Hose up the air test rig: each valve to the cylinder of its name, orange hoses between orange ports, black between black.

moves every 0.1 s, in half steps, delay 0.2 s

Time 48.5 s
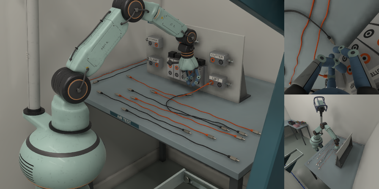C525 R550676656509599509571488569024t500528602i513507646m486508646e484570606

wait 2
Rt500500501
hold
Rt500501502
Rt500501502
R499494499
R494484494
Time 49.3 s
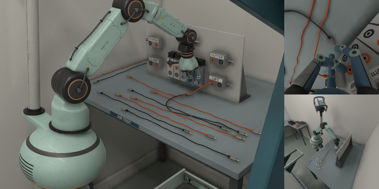C525 R550676656509599509571488569025t500528602i515508646m486508646e484570606

R486474486499506501500
R477468478497516503500
R470468474497524503500
R467474471497530506500
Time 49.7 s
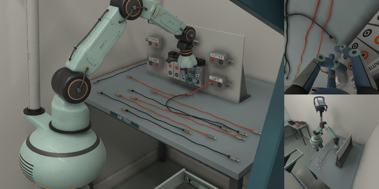C525 R547671653509599507575489565025t500529602i515508646m486508646e480566604

R474484478496532507500
R494498494496534507500
R514510514497534506500
R527520526497530506500
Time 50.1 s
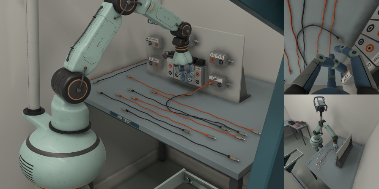C525 R542667649506600503589493545025t500529602i515508646m486508646e477563602

R527524526499522504500
R520526519499512501500
R509520511500504500500
R503512506
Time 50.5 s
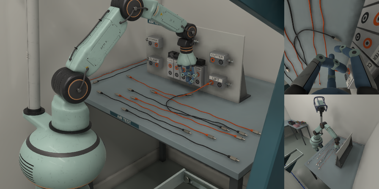C525 R548672654503600501596497529025t500529602i515508646m486508646e483571607

hold
hold
R493514502500496500500
R486528506500494500500
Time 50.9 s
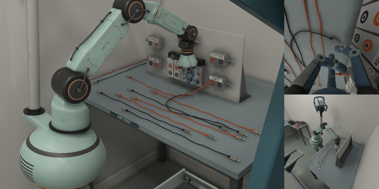C525 R548673654503600501596497529026t500529602i515508646m486508646e484572607

R486540509500492500500
R487546507500490500500
R492544506501492499500
R494538503
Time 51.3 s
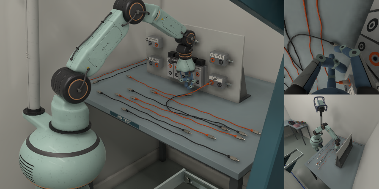C525 R545681656503600501594497535025t500528602i515508646m486508646e485574609

R497530500500500500500
R500524500
R500516500
R500508500
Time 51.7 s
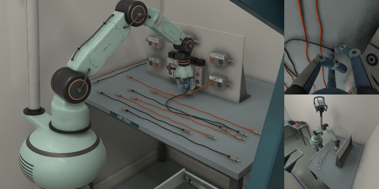C525 R544688656503600501593497536026t500529602i515508646m486508646e486577611

R500504500
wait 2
Ri500501501m499501501
R500502500i500502501m498502501
hold
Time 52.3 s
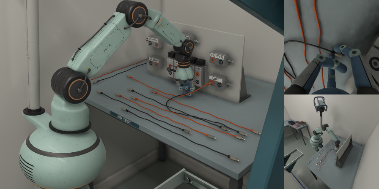C525 R544690656503600501593496536025t500529602i515508646m485508646e487577611

R500504500i501502501m498503501
Rm497503501
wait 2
R503500497500496500500
R503498494500492500500
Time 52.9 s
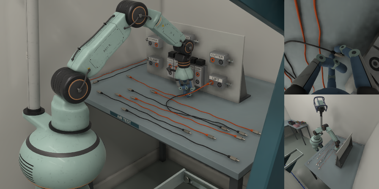C525 R544690656503600501593496536026t500529602i514508646m485509646e486577611

Ri500500499m501498500
R501500499i500499499
Rm502498499
hold
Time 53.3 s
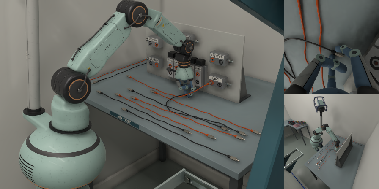C525 R545689656503600502592496539027t500529602i515509646m484509647e487577611

hold
hold
Ri489494495m511494495
Ri488494494m512493494
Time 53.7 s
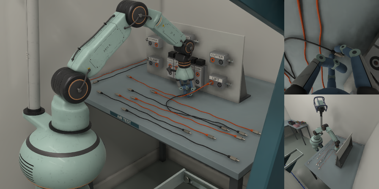C525 R545689656503600501592496539026t500529602i515508646m485508646e487577611

Ri489494494m511494494
Ri488495493m512494493
Ri487496493m513496493
hold
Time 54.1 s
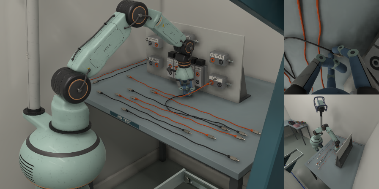C525 R545689656503600501592496539017t500528602i510503643m490503643e487577611

Ri488499494m511499494
Rt500499497
Rt500499498
hold
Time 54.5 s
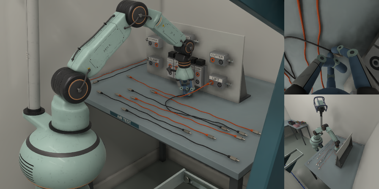C525 R545689656503600501592496539016t500528602i510502643m491502643e487577611

hold
hold
R490500490
R478500479
R475500477
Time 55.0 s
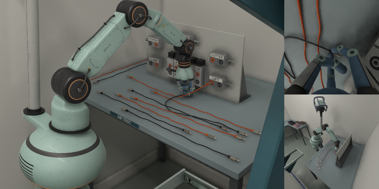C525 R544689655503600501592496539016t500528600i510502643m491502643e486576610

R477500478499500501500
R487502488496500510500
R498502496492500517500
R504504501491500521500
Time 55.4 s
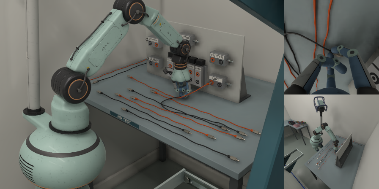C525 R539689650500600500592500539015t500527601i510502643m491502643e485573609

R504504501492500520500
R501500501495500511500
R500498500499500504500
R497490497
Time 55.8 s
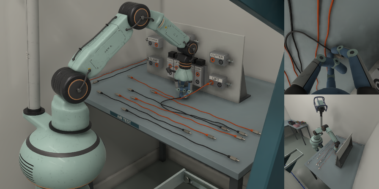C525 R540690650488599494591514539014t500528600i509502642m491502642e489580611

R494480494
R491470492
R490464490
R488460489
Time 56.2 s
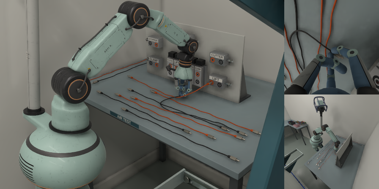C525 R538686649487599495591514539014t500528601i509502642m491502642e488577609

R487462488
R491476492
hold
hold
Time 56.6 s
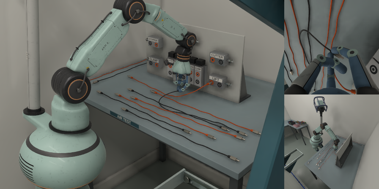C525 R536678647487599495591514539014t500528600i509502642m491502642e484571607

hold
R501480499501492496500
R501460499503482491500
R507454501505476489500
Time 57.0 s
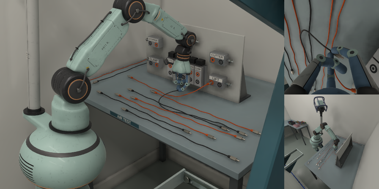C525 R536677647488599495590513541014t500528600i509502642m491502642e483570606

R516462507505472489500
R527480512507472490500
R534498519508474488500
R537514522508474488500
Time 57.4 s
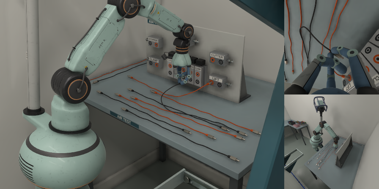C525 R540669648497600498581503559014t500527601i509502642m491502642e480566604

R534522522508476491500
R527526518507484493500
R520526517504490496500
R514520514
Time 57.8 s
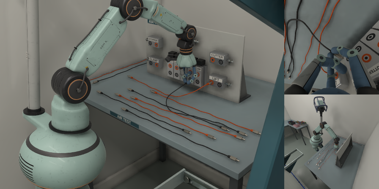C525 R547673653504600504570494571014t500528600i509502642m491502642e483570606

R510514510
R506508506
hold
hold
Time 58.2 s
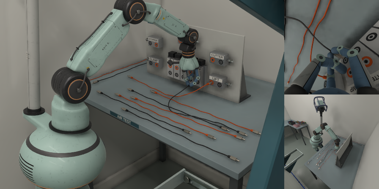C525 R550677656504600505568493573014t500528600i509502642m491502642e485573607

hold
R506498503501500499500t500500499
R510496507
R510498507
R510502504
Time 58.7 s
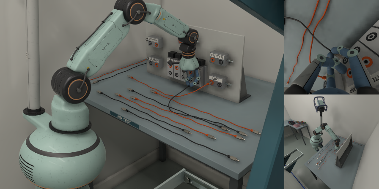C525 R551676656505600505568493573014t500528600i509502642m491502642e486573608

R507506501t500500501
R507508501
R507506501
R507504501
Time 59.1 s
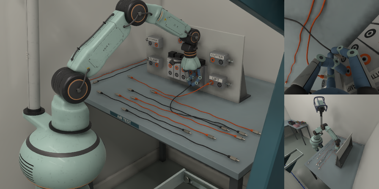C525 R552677657505600505568493573014t500528600i509502642m491502642e487575608

R507502501
R507502504
R506500506501500499500
R504496507504500496500
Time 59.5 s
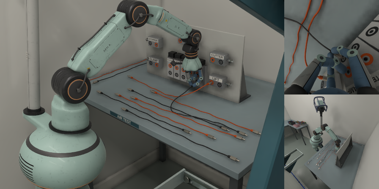C525 R554678657505600505568493573014t500527601i509502642m491501642e488577609

R503494506507500493500
R503492503510500490500
R503492503511500488500
R503492503512500490500
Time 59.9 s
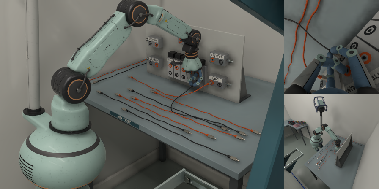C525 R554677658508599509568488572014t500528600i509500642m491499642e486574607

R502490504512500490500
R502490504511500488500
hold
hold
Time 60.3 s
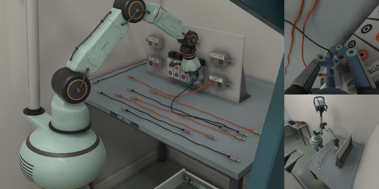C525 R554676658516597517567477571015t500527601i509498642m491498642e483569605

hold
hold
R504500504514498488500
R504502507524498478500
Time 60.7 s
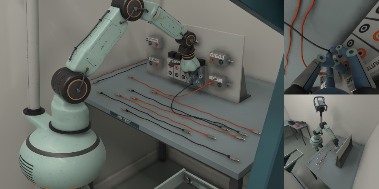C525 R554675658518597519566474570015t500528600i509498642m491498642e483569604

R506498506519500480500
R509498508512502487500
R512498511508500491500t500501501
R512498508506500494500t500501502
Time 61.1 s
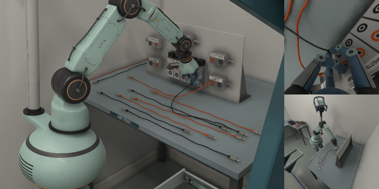C525 R555675659528591530562459567016t500528600i509497641m490496641e480565602

R512496508i489506497
Rt500500498m510507497
Rm510508498
Rt500499498i490508498
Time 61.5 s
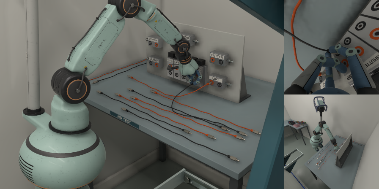C525 R556675659530590533561456565018t500528602i509495640m490494640e481565602

R507498507
R504498504500500500500
R500498500
R497498497499500501500
R494498494
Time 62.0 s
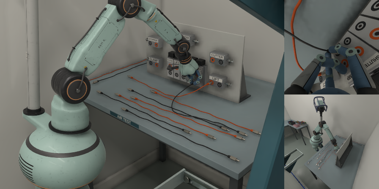C525 R555676659530590532562456565016t500528600i509496641m490495641e480565602

R493500493497500500500
R493500493496500502500
hold
R497498497
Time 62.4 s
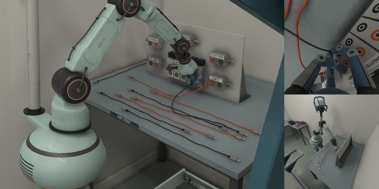C525 R554676658529591530562458566015t500527600i509503643m490502643e480564601

hold
hold
Ri507504499m494504499
Rt500500501m493504499
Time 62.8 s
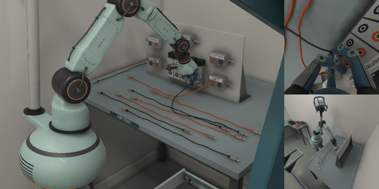C525 R554676657528591530562459567016t500528600i509504643m490503643e480564601

Ri507504499m493504499
Rt500501502i507504501m492505501
Rt500501502i502502503m498502503
Ri499500503m502501503
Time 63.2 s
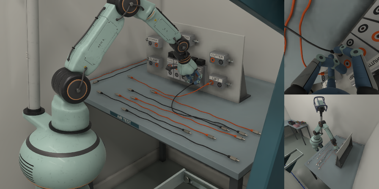C525 R553675657528591530562459566025t500528601i515508642m484507642e479564601

Rt500500498i497499502m504499502
Ri498499502m503499502
Rt500499498
hold
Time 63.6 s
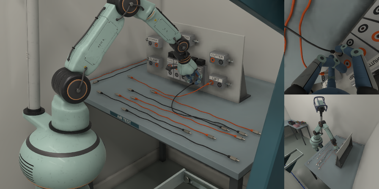C525 R553675657528591530562459566027t500528601i516509645m484509645e479564601

hold
R496504496501502499500
R494508492503506497500t500500501
R493508490503506497500t500501502
R493508490501506499500
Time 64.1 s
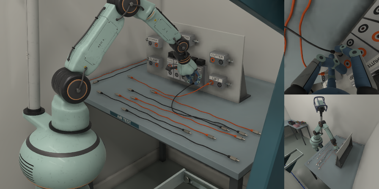C525 R553676657529591530563458565026t500528600i515509646m485508647e479563601

R497504494501504499500
Rt500500501
hold
hold
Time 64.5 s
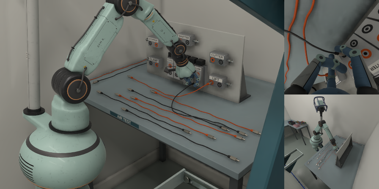C525 R552677655532590530565456563026t500529602i515509646m485508647e478563600

Ri493496500m508496499
Ri487493494m514492493
Ri486492493m514492492
Ri486492491m514492491
Ri486494491m514493491
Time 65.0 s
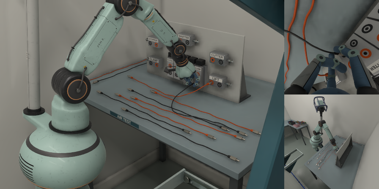C525 R552677655532590530565456563015t500528603i509504645m492504644e478563600

Ri485495490m514494490
Rt500500498i484497490
Rt500499497
Ri486498492m513496492
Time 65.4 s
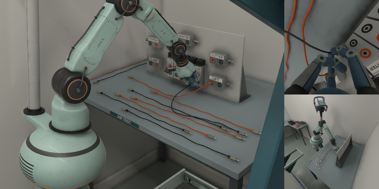C525 R552677655532590530564456563011t500528603i506501642m494502642e479563601

hold
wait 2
R500500503
R503500508
R509500511
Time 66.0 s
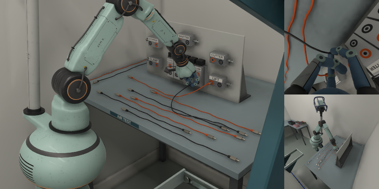C525 R552677655532590530565456563011t500527600i506500642m494501642e479563601

R513500512t500501502
R514500514t500500499
R516498515i487503495m512501495
R517500517i488505496m511503496
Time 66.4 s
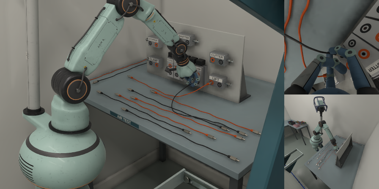C525 R553677657531590530565457563013t500528601i506495640m494495640e480564602

R519500518m510505497
R520500519t500500501i489509498m509507498
R523500519501500499500
hold
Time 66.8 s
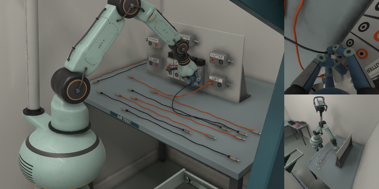C525 R555677659531590530565457563018t500527599i506489637m494490638e481566603

hold
R513500512
hold
R512500511
R504500504
